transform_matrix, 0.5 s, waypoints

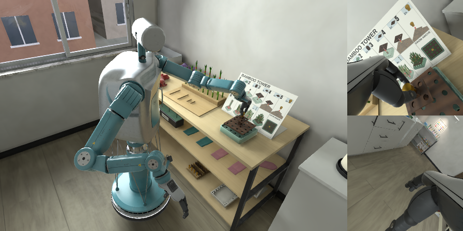R 324 -502 58, -1 -1 -100, 82 -58 0, 96, tips 15 -12 123, 21 106 124, 4 106 125. L 654 103 161, 0 0 -100, -63 -78 0, 9, tips 17 -30 124, 16 -63 126, 7 -45 63. Base. Camera 372 -1024 879, -10 81 -57, 99 14 2
right matrix: 0.579 0.816 -0.007 0.324 0.816 -0.579 -0.007 -0.502 -0.010 -0.002 -1.000 0.058; gripper: 0.096; thumb: 0.015 -0.012 0.123; index: 0.021 0.106 0.124; middle: 0.004 0.106 0.125
left matrix: 0.778 -0.629 0.004 0.654 -0.629 -0.778 0.001 0.103 0.002 -0.003 -1.000 0.161; gripper: 0.009; thumb: 0.017 -0.030 0.124; index: 0.016 -0.063 0.126; middle: 0.007 -0.045 0.063
base: 0.000 0.000 0.000

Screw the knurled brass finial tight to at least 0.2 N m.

left matrix: 0.778 -0.628 0.004 0.653 -0.628 -0.778 0.001 0.103 0.002 -0.003 -1.000 0.161; gripper: 0.013; thumb: 0.017 -0.027 0.124; index: 0.015 -0.066 0.126
